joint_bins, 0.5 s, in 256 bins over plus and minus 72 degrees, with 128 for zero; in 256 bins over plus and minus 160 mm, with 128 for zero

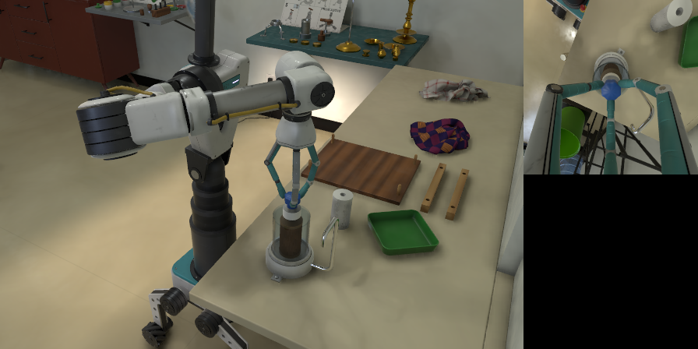R joints -45 123 69 115 -67 93 -130, 425 -207 201, -1 0 -100, 100 8 -1, 30, tips 0 -21 199, 19 11 199, -19 11 199. Torso joints 263. Camera 824 -939 806, -46 70 -55, 83 55 0

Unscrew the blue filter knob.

132 128 123 129 129 125 165 53 128 115 131 144 137 133 113 135 132 128
